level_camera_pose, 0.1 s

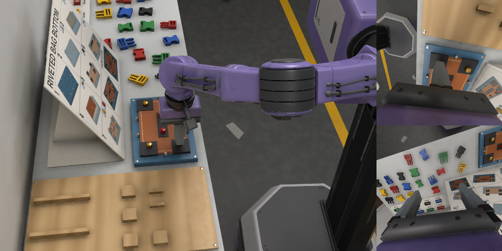R -139 743 1304, 0 100 0, 4 0 -100, 94. L -14 948 898, -1 100 0, -99 -1 -11, 0. Base. Camera 1848, 1 71 70, 100 -1 0
R465686576500600500504500400094 L496737474499600500401499489000 B500500500

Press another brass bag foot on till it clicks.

L496741474500600500401500489000
